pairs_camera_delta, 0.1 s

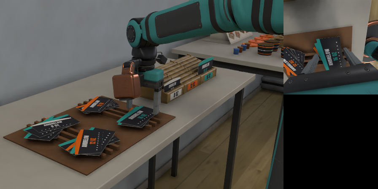R 2 37 1044, -2 94 34, 88 18 -44, 80. Camera 430, 2 -94 -34

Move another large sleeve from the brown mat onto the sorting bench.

position x=+0 y=+9 z=+3
